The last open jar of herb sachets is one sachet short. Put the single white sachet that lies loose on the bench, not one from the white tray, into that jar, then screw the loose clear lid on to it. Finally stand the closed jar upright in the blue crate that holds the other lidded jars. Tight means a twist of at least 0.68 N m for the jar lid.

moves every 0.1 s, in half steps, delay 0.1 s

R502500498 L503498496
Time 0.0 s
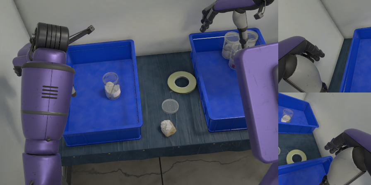C552 R576731503500600500424500565168t526481716i537682718m507683719r478684713l451681680e724629461 L405717440500600500576500435168t526519716i537318718m507317719r478316713l451319680e429704310

R504496499
R504496499
R506496501
R508498502500500502500
R511498504
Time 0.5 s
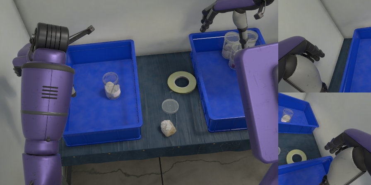C552 R577731503500600500424500565168t526481716i537682718m507683719r478684713l451681680e725630461 L405717440500600500576500435168t526519716i537318718m507317719r478316713l451319680e429704310

R513500505500502502500
R515500507498502502500e483510523
R515500507498502502500e487516526
R517500507498502502500e489516524
R517502507499502504500e490516522
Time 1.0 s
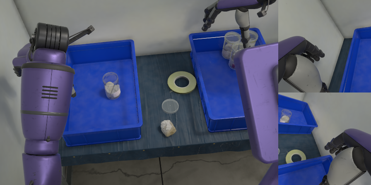C552 R579731505497600498425499566168t526481716i537682718m507683719r478684713l451681680e730636462 L405718440500600500576500434168t526519716i537318718m507317719r478316713l451319680e429704310

R517500507499502504500e492518523
R519504508498502502500e490522529
R519506508496502501500e490526531
R517508507496500501500e492532531
R517508505498500502500e492534531
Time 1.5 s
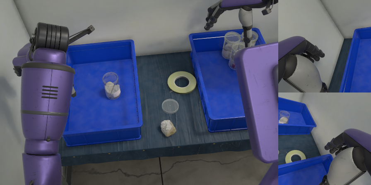C552 R583733508493600495426498567168t526481716i537682718m507683719r478684713l451681680e736646463 L405718440500600500576500434168t526519716i537318718m507317719r478316713l451319680e429704310

R515510505497500504500e494538531
R514510503497500504500e491542535
R510514500495498503500e491550539
R506516499495496503500e488556542
R503520496495496503500e485566548
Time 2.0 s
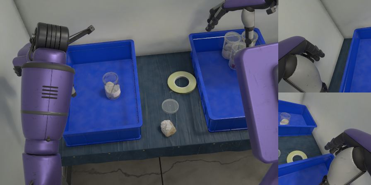C552 R584737508488599491425497566168t526481716i537682718m507683719r478684713l451681680e741658466 L405718440500600500576500434168t526519716i537318718m507317719r478316713l451319680e429704310

R499518494495496503500e484576552
R496520489495494503500e479586555
R490522486495492503500e474598560
R485522485495492503500e472606564
R481520482495492503500e463610566
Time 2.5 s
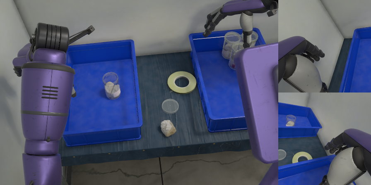C552 R581742506485598485422497562168t526481716i537682718m507683719r478684713l451681680e742672471 L405718440500600500576500435168t526519716i537318718m507317719r478316713l451319680e429704310

R476520477495490503500e459618567
R470520474497488504500e455620567
R464520473497486504500e451620566
R461516470497486506500e443612564
R460516466497486504500
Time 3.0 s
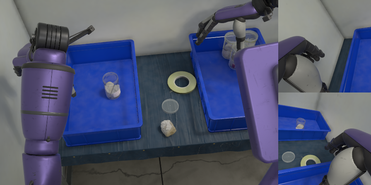C552 R572748499484596479416497554168t526481716i537682718m507683719r478684713l451681680e736690480 L405717440500600500576500435168t526519716i537318718m507317719r478316713l451319680e429704310

R456512463499484504500e433600561
R455510461499484504500e428592556
R451506458499484504500e425580553
R451506456499482504500e419572550
R449504456501482504500e420562546
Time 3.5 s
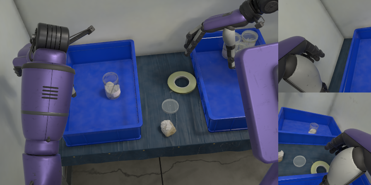C552 R559751489485596476408496540168t526481716i537682718m507683719r478684713l451681680e723707491 L405717440500600500576500435168t526519716i537318718m507317719r478316713l451319680e429704310

R450502454504482503500e416554545
R450500452504482503500e413546542
R450496452504482503500e415538539
R452496450504482503500e416532535
R455494449506480503500e414526533
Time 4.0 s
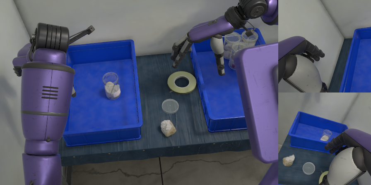C552 R545751476490597477403495523168t526481716i537682718m507683719r478684713l451681680e704715500 L405718440500600500576500435168t526519716i537318718m507317719r478316713l451319680e429704310

R457494449507480503500e417520529
R459494449507482503500e420516525
R463492450506484501500e420510523
R465492450506484501500e421506521
R466492453508484502500e425502518
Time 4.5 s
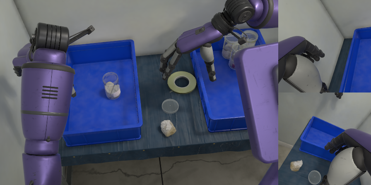C552 R534750463494598482400495506168t526481716i537682718m507683719r478684713l451681680e686716506 L405717440500600500576500435168t526519716i537318718m507317719r478316713l451319680e429704310

R470494456508484501500e430500515
R471492458508484501500e432498514
R475492461508486502500e435498510
R477492463508486502500e439494509
R480492464508486501500e444494508
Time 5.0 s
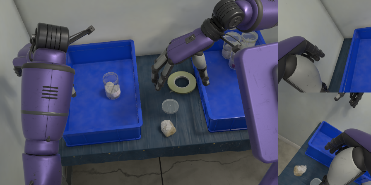C552 R526749453497599489401496491168t526481716i537682718m507683719r478684713l451681680e670712509 L405717440500600500576500435168t526519716i537318718m507317719r478316713l451319680e429703310

R484494466508488500500e446496508
R485492473506490499500e450494505
R487494473506492499500e455494504
R488494477506492501500e463494503
R492496478506492501500e463498501
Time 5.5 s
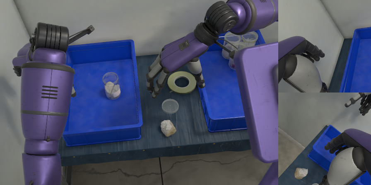C552 R522748446500600496402499481168t526481716i537682718m507683719r478684713l451681680e660708510 L405717440500600500576500435168t526519716i537318718m507317719r478316713l451319680e429703310

R491496484504494501500e465498500
R493496484502496500500
R496496487502496500500
R498496491502496500500
R499498494
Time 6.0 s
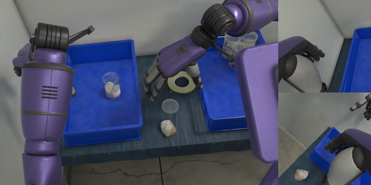C552 R520748444500600500403500476168t526481716i537682718m507683719r478684713l451681680e655707510 L405717440500600500576500435168t526519716i537318718m507317719r478316713l451319680e429703310

hold
hold
hold
hold
hold
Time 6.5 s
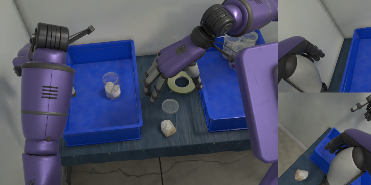C552 R520748443500600499403500476168t526481716i537682718m507683719r478684713l451681680e654707510 L405717440500600500576500435168t526519716i537318718m507317719r478316713l451319680e429703310

R500496498502500500500
Rt500504501i500496501m500496500r500496500l500497502 L504498499t500496501i500504501m500504500r500504500l500503502
R501500496t500511501i500488501m500488500r500488500l500491505 L507504503505498497500t500489501i500512501m500512500r500512500l500509505
R499506494t500511501i500486501m500488500r500488500 L513512509509498494500t500489501i500514501m500512500r500512500
R496510491t500513500i500489500m500488500r500488500l501493504 L519524516516496489500t500487500i500511500m500512500r500512500l501508504
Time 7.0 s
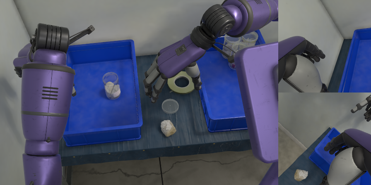C552 R520748443500600500403500476153t527492718i537670720m507673719r478673713l451673684e654707510 L406719441502600503576500435153t527508718i537330720m507328719r478327713l451327684e429706310

R492512488t500512500i500489500m500488500r500488500l501491504 L526532523521496486500t499488500i500511500m500512500r500512500l501509504
R490514488t500512500i500489500m500488500r500488500l501490504 L531538528526494483500t500488500i500511500m500512500r500512500l500510504
R490518488t500513500i500490500m500488500r500488500l500489504 L535540531528494479500t500498500i500499500m500501500r500506500l500506502
R492524488t500501500i500501500m500499500r500495500l500495502e482516499 L534544533529494477500t500491501i500502500m500501500r500505500l500505502
R494530489t500507500i500498500m500498500r500495500l499499500e488518500 L534546533529494477500t500497500i500503500m500504500
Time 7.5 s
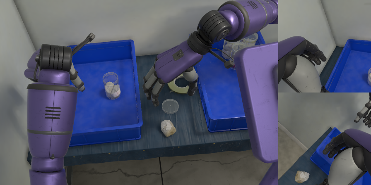C552 R517753440501600500403501476121t527509718i537656720m507656719r478656713l453655692e650709510 L415728451517595527580503440131t526495718i537339720m507338719r478341713l452338689e429724306

R494534491t500503500i500498500m500496500r500497500l499500500 L536546533528492479500t500496500i500503500m500505500r500503500
R496538489m500495500r500496500 L536546533528492479500i500503500m500505500
R496540491t500502500i500496500m500495500 L536544533530494479500t500491500i500504500m500502500
R497542493m500497500 L536548533530494479500t499500500i500501500e531590486
R499542496i500497500r500499500 L538550534531492477500t500496500i500501500m500502500
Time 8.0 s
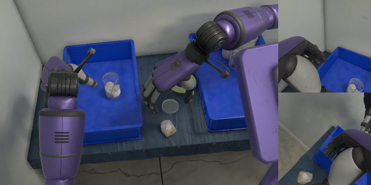C552 R515764439501600500403501476112t527513718i537652720m507651719r478652713l452655692e649714509 L425740462531580552584503445115t526487718i537346720m507344719r478344713l452341690e434748300

R501542496t500508500i500497500m500498500 L538550534529492477500t500505500i500499500m500501500
R501538496t500501500i500499500m500499500 L540554534528494479500
R501534496t500499500 L538558536528494481500m500499500
R501528496 L536576535523494484500
R501526496 L530588534516494489500e557576499
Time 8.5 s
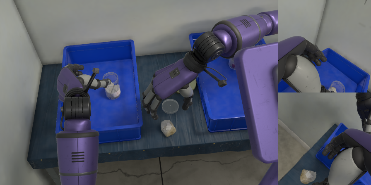C552 R515774438500600500403501476109t526515718i536650720m507650719r478651713l452655692e650719509 L435754473540559570586501450120t526491718i537345720m507345719r478344713l452341690e447772297

R500522498 L523590529509494494500e546556503
R500518498 L518582522e538538505
R500512498 L512562514
R501508496 L507542507500498500500
L504520503
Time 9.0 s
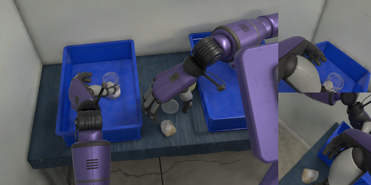C552 R515779438500600500403500476110t526514718i536650720m507650719r478651713l452655692e651722508 L439773479541554574587500451120t526491718i537345720m507345719r478344713l452341690e455782295

L502506500
R502498498
hold
L502498498
hold
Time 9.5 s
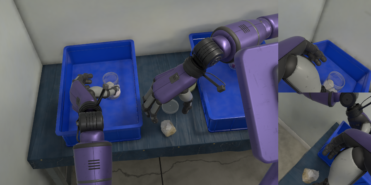C552 R515780438500600500403500476110t526514718i536650720m507650719r478651713l452655692e651722508 L439774479540554574588500452120t526491718i537345720m507345719r478344713l452341690e456783295

R503496496 L505496497
hold
R503496496
hold
hold
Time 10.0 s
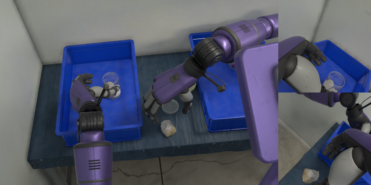C552 R515779438500600500403500476110t526514718i536650720m507650719r478651713l452655692e651722508 L439774479540555574588500452120t526491718i537345720m507345719r478344713l452341690e456783295

hold
R500514498500498500500t500508500i500493500m500492500r500492500l500493500 L505508505t500493500i500507500m500508500r500508500l500508501
R500530500t500510500i500489500m500489500r500489500l500490500 L510522514t500489500i500510500m500511500r500511500l500511501
R502550500500496500500t500501500i500501500m499500500r500495500l500495499e499526496 L514542523i500510500m500505500r500505500l500506500
R500560502500494502500t500507500i500498500m500499500r500496500l500497499e503528494 L515550529t500497500i500504500m500504500r500504500l500502500
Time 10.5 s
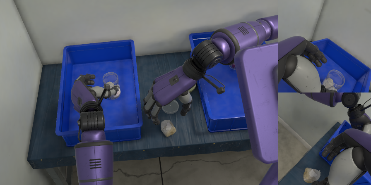C552 R515785438500600500403501474095t527522718i536643720m507642719r478642713l452645691e651724508 L440779482541555573587500451102t526482718i537354720m507354719r478353713l452351691e458784297

R502566500500494502500t500502500i500496500m500497500 L515552529502500500500t500502500i500499500m500501500
R502562500500496502500t500504500i500496500m500495500l500498500 L517550530t500497500i500501500m500503500
R502556500t500502500m500499500 L517548528t500498500
R502546500t500511499i500496499m500498499 L516540525t500496500i500503500
R502536498t500499500i500499500m500499500 L514530521t500501500i500500499
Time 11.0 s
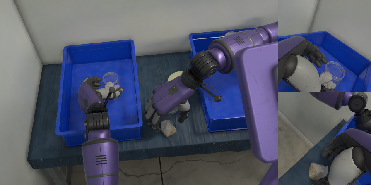C552 R515801438500600500404500471086t527528718i536640720m507640719r478640713l452644691e654731506 L444792490542554573587500450097t526480718i536356720m507356719r478355713l452351691e464787302

R502530498t500497500i500499500 L513526519t500501500
R502518498 L513522519t500501500i500499500e513496529
R500506498 L513518517
L506508509
hold
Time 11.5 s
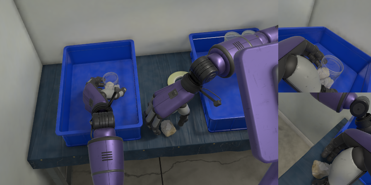C552 R515806438500600500404500471088t526525718i536639720m507639719r478640713l452644691e654734506 L447798495541554573587500451098t526480718i537356719m507356719r478355713l452351691e467788306

hold
R502498498500498500500
L504498499
L504498499
Rt500504500i500496500m500496500r500496500l500496500 Lt500496500i500504500m500504500r500504500l500503500
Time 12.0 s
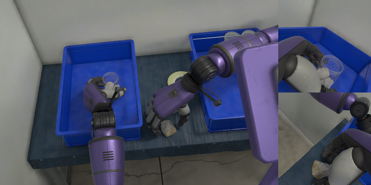C552 R515805438500600500405500470088t526525718i536639720m507639719r478640713l452644691e655734506 L447798495541554573587500451098t526480718i537356720m507356719r478355713l452351691e467788306

Rt500512500i500488500m500488500r500488500l500488500 Lt500489500i500512500m500512500r500512500l500511500
Ri500488500m500488500r500488500l500488500 Lt500489500i500512500m500512500r500512500l500511500
Rt500510500i500487500m500488500r500488500l500488500 Lt500489500i500512500m500512500r500512500l500510500
Rt500509500i500487500m500488500r500488500l500488500 Lt500490500i500511500m500511500r500512500l500511500
Rt500509500i500487500m500488500r500488500l500488500 Lt500502500i500506500m499500500r500505500l500510500
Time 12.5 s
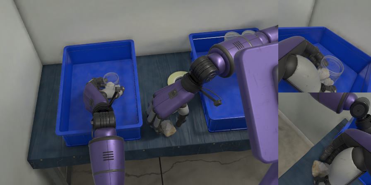C552 R515805438500600500405500470056t527539718i536621720m507622719r478623713l452626691e655734506 L447798495541554573587500451072t527469718i536371720m507371720r478372713l452367691e467788306

Rt500509500i500487500m500487500r500488500l500488500 Lt500499499i500500499m500500499r500504500l500505500
Rt500510500i500487500m500487500r500488500l500488500 Lt500494498i500500499m500500499
Rt500510500i500493500m500494500r500495500l500495500 Lt500489498i500502499m500502499
Rt500511500i500495500m500495500r500495500l500495500 Lt500491499
Rt500502499i500496499m500497499r500491500l500491500 Lt500491499i500505499m500504499r500501500l500501500
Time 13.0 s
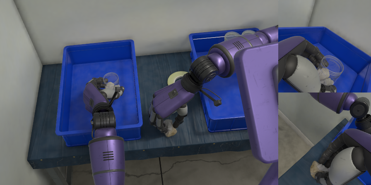C552 R515805438500600500405500470027t527553718i536606720m507607720r478609713l452611691e655734506 L447798495541554573587500451071t527468717i537371719m507370719r478375713l452372691e467788306

Rt500504498i500493498m500495498r500489500l500490500 Li500505500
Rt500508497i500491498m500494498r500491500l501492500
Lr500502500
Rt500507499
Rm500497500
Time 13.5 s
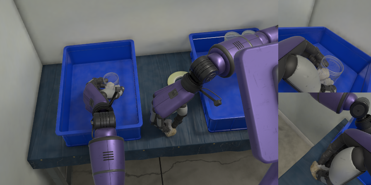C552 R515805438500600500405500470016t527558716i537598719m507602719r478597713l452600691e655734506 L447798495541554573587500451070t527468717i537372720m507370719r478376713l452373691e467788306

Rt500505499i500497499l500499500
Ri500496499m500497499r500499500
Rt500504499m500497499r500498500l500498500
Rt500502500i500498500
Rt500501500i500499500m500498500
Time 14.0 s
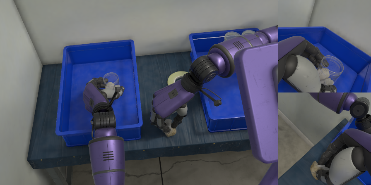C552 R515805438500600500405500470015t527558717i537597719m507601719r478595713l452598691e655734506 L447798495541554573587500451070t527468717i537372720m507370719r478376713l452373691e467788306

Rt500501500l500499500
Rt500501500r500499500
hold
Rt500501500i500499500l500499500
hold
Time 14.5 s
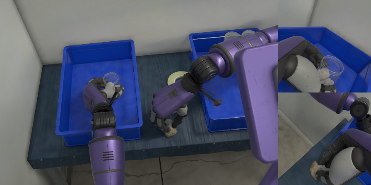C552 R515805438500600500405500470017t527556718i537598719m507601719r478594713l452597691e655734506 L447798495541554573587500451070t527468717i537372720m507370719r478376713l452373691e467788306

Rr500499500
Lt500490499i500506499m500504499r500502499
Rm500498500 Lt501481497i500510498m500507499r500503499
Lt501472495i499514497m500509498r500504499
hold
Ri500498500 Lt501472495i500515497m501510498l500502500
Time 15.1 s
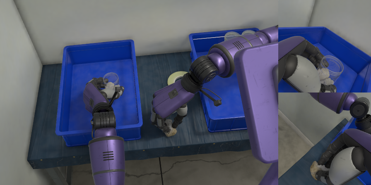C552 R515805438500600500405500470017t527556718i537598720m507600720r478593713l452597691e655734506 L447798495541554573587500451068t527466717i536373719m506371719r478377713l452373691e467788306

hold
Rl500499500
Rr500499500
Rm500498500
hold
R502492498t500503500m500498499
R500478500500502500500
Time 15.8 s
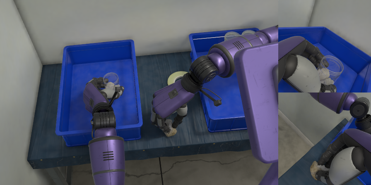C552 R515805438500600500405500470017t527555718i537598720m507600720r478592713l452596691e655734506 L447798495541554573587500451067t527466717i537374719m507372719r478378713l452375691e467788306

R498460502i500498500m501498499l500499500
R495442503500506500500i500497499m500498499r500499500e478474506
R493424505500508500500t500503499l500499500
R491406506502510498500m500497499l500499500
R488396508502512498500i500499500
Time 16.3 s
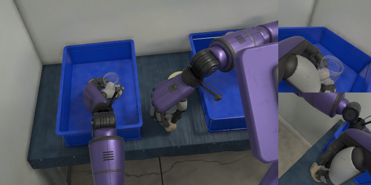C552 R513791440499600500403499475015t527556718i537596719m506599719r478591713l452595691e652726508 L447798495541554573587500451067t527466717i537374719m507372719r478378713l452375691e467788306

R486392508500512498500
R484396511500514498500m500499500e460454507
R476398518500514498500e453454503
R460416529500516498500e445466500
R440442546500518500500e440478497
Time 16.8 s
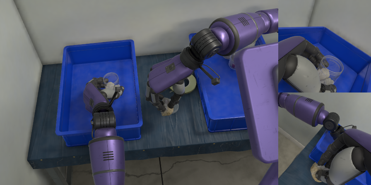C552 R508764444499600500401499488014t527557718i537596720m507598720r478591713l452594691e644714509 L447798495541554573587500451067t527466717i537374719m507372719r478378713l452375691e467788306

R426472559500518500500e436492494
R420488566502518500500e436498492
R418492566502518502500
R419494564503518505500
R418494566503518505500
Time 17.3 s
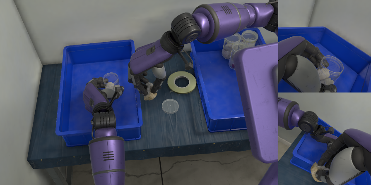C552 R488758460502600498400502504014t527557718i537596720m507598720r478591713l452594691e629710507 L447798495541554574587500452067t527467717i537374719m507372719r478378712l452375691e468788306

R418496566505520505500
R418494566505520505500e434500481
R419496564505518505500e433498479
R418496568505518507500e431502477
R420500568505518507500e430506474
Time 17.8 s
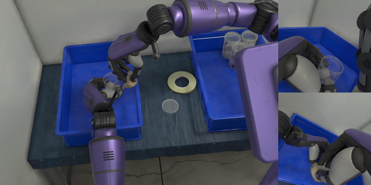C552 R466757477503600498402503520014t527557718i537596720m507598720r478591713l452594691e612708502 L447798495541554574587500451067t527467717i537374719m507372719r478378712l452375691e468788306

R423506565507518507500e434508473
R430514558507514507500 Lt499472495i499514498r501504499
R444520546507510507500
R461518533
R478514518
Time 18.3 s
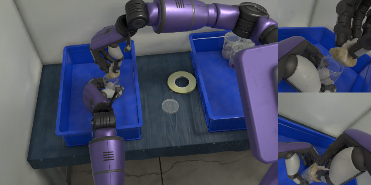C552 R447761492503600498405503531014t527557718i537596720m507598720r478591713l452594691e598708496 L447798495541554574587500452067t527466717i537374719m507372719r479378712l452375691e467788306

R493506507505502507500
hold
hold
hold
R502514500502502502500
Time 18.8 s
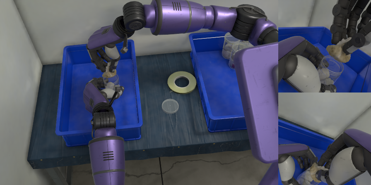C552 R445762494500600500405500532014t527557718i537596720m507598720r478591713l452594691e599709496 L447798495541554573587500451067t527466717i537374719m507372719r479378712l452375691e467788306

R501528504
R501536504
R502532502
R502528498e484520489
R502524498e484516489
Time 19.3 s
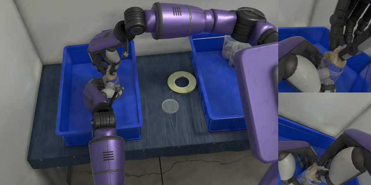C552 R445770495499600500405499533014t527557718i537596720m507598720r478591713l452594691e600713497 L447798495541554573587500451067t527466717i537374719m507372719r479378712l452375691e467788306

R502520500e483512491
R502522498e483516491
R502522498e482522488
R503518496
R503512496
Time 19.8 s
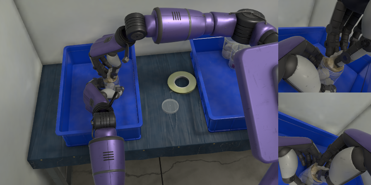C552 R445775496499600501405499533014t527557718i537596720m507598720r478591713l452594691e600715497 L447798495541554573587500451067t526467718i537374719m507372719r479378712l452375691e468788306

R503510496
hold
hold
hold
Rt500499500i500503500m500502500r499505500l499505500
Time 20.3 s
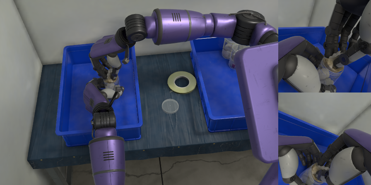C552 R445776495499600501405499533014t527557718i537596720m507598720r478591713l452594691e600716496 L447798495541554573587500451067t526467718i537374719m507372719r479378712l452375691e468788306

Rt500493500i500513500m500512500r500511499l498516501
Rt500488500i499516500m500520499r500519500l500527500
Rt500488500i499517499m500516499r500524500l501521500
Rt500489501i500513500m500511500l502512499
Rt499491501m500504500r500510500l501506499
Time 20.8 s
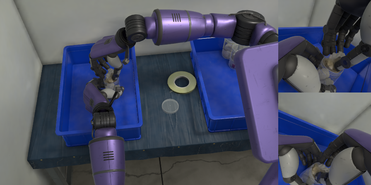C552 R445777495499600501405499533042t527548717i536615719m507618719r478615713l451620692e600716496 L447798495541554573587500451067t526467718i537374719m507372719r479378712l452375691e468788306

Rt499492501 Lt501472495r500503499
Rt499493500l500502500
hold
hold
Rt500496501
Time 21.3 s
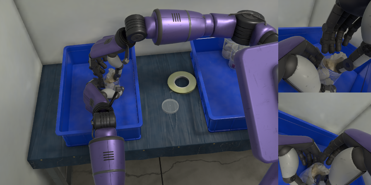C552 R445777495499600501405499533052t526542717i537620720m507620719r478621713l452625691e600716496 L447798495541554573587501451067t526467718i537374719m507372719r478378712l452375691e468788306

Rt501498501
R503494496
R503484496t501499501
R502476498
R502472498t500500501
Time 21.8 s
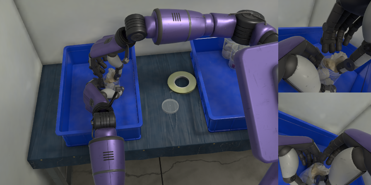C552 R445775495499600501406499533054t526541718i537620720m507620719r478621713l452625691e600715497 L447798495541554573587500451067t526467718i537374719m507372719r478378712l452375691e468788306

R502472498t500501500
R501472496t500503500
R501472496t500503499
R500470498
R502472498 Lt502472495i499514497
